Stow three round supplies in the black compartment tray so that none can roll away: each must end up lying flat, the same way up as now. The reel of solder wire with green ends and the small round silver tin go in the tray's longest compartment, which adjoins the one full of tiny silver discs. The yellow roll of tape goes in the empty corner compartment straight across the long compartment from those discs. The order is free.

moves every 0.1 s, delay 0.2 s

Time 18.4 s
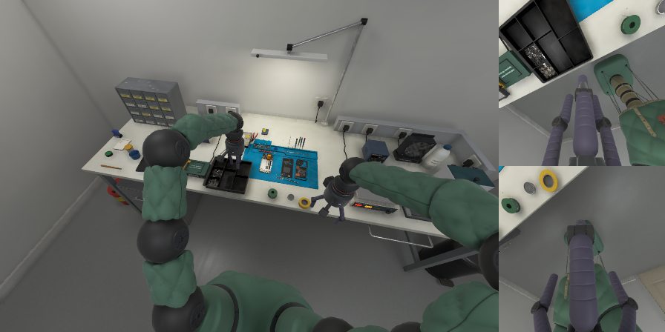C551 R578665331499600500598501480102e583556259 L488674398500600499598500480032e454577324

R532498467 L563527488
R521498478 L562528488
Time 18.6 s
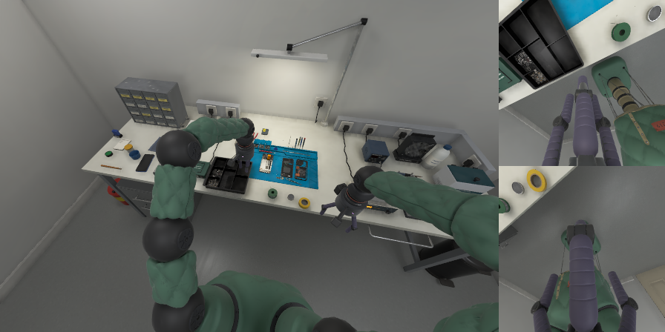C551 R586665323499600500598501480102e584555252 L499679396499600500598501480032e460579326

L562528489
L562529489
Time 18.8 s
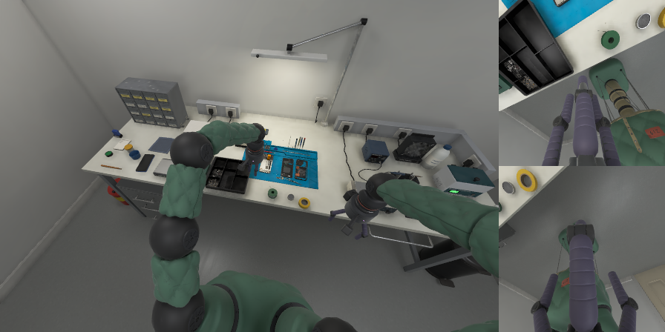C551 R591665318499600500598501480102e584555247 L509684394499600500598501480032e466582328

L562528488
L562527488500499499500
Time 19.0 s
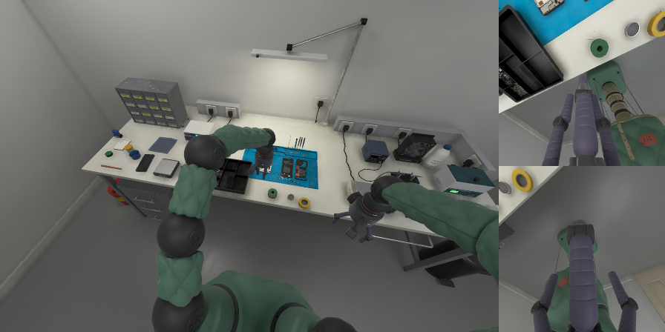C551 R593665317499600500598501480102e584554245 L520689392499600500598501480032e473585330

R499498499 L562527488
L561528489
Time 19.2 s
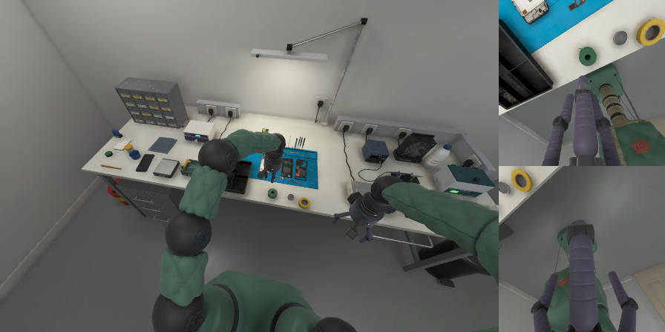C551 R593665317500600500598500480102e584554244 L531694391499600500598501480032e480590331

L561530489
L560532489
